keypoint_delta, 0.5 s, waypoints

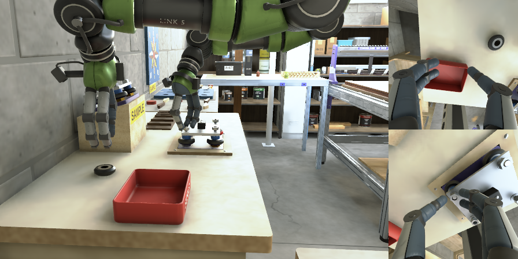R -26 214 939, 0 100 0, 58 0 82, 22, tips 0 -20 145, 12 19 146, -12 19 146. L -168 159 610, 0 100 0, 0 0 100, 54, tips 0 36 145, 12 -35 146, -12 -35 146. Base. Camera 291, 0 24 97, 100 0 0

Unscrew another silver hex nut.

R500506500511500512492500488t500509500i500492500m500493500 L501500500499500504499500495t500500500i500500500m500500500 B500500500
